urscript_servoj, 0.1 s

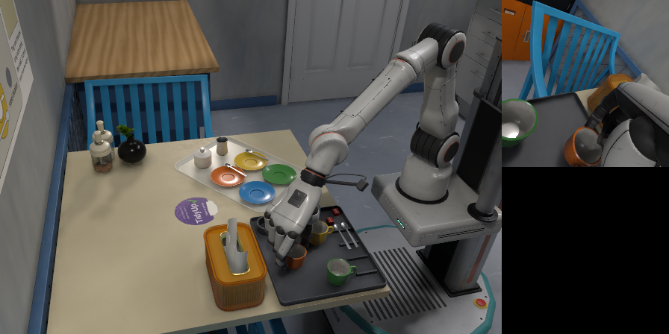R joints -22 12 109 14 27 -37, 608 279 790, 1 1 -100, 82 58 1, 40, tips 21 24 170, 21 109 172, 9 62 105, -14 57 94, -30 56 84. Torso joints 299. Base. Camera 950 1082 1655, -22 -79 -57, -97 25 3
servoj([-0.3837, 0.2103, 1.8994, 0.2412, 0.4779, -0.6384])
rq_move(180)
set_thumb([0.021, 0.024, 0.170])
set_index([0.021, 0.109, 0.172])
set_middle([0.009, 0.062, 0.105])
set_ring([-0.014, 0.057, 0.094])
set_little([-0.030, 0.056, 0.084])
set_torso([0.299])
set_base([0.000, 0.000, 0.0000])

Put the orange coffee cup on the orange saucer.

servoj([-0.3845, 0.2137, 1.9073, 0.2541, 0.4632, -0.6440])
rq_move(179)
set_thumb([0.020, 0.023, 0.171])
set_index([0.021, 0.110, 0.172])
set_middle([0.009, 0.062, 0.106])
set_little([-0.031, 0.056, 0.084])
